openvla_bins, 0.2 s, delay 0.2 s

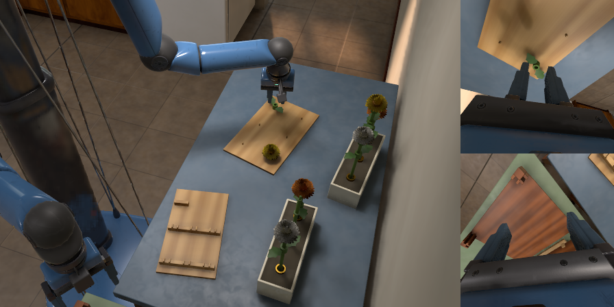R -275 268 885, 6 70 71, 80 -46 39, 94. L 144 -173 1420, 6 45 89, -99 -8 10, 29. Base. Camera 1048, 0 -66 -75

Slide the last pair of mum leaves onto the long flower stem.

128 128 128 128 128 128 255 130 122 145 108 102 98 79 128 128 128
